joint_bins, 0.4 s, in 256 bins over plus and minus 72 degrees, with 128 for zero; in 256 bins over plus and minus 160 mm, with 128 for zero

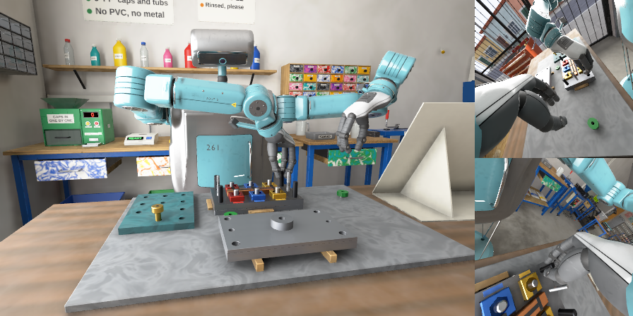R joints 111 5 -97 91 125 -53 -46, 380 127 956, 1 4 -100, -50 87 3, 6, tips 15 36 124, 25 58 126, 6 56 125. L joints 108 71 -79 104 120 -77 -33, 460 282 1039, -5 -2 -100, -35 94 0, 35, tips 15 -23 124, 23 -72 126, 7 -73 125. Torso joints 231. Base. Camera 1033 -118 1136, -96 18 -19, 18 98 0

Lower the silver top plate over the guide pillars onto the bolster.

138 136 129 131 133 130 143 95 128 116 129 127 140 129 128 141 129 138 110 116 122 103 138 191 102 128 128 128 128 128 128 128 128 128 127 128 128 128
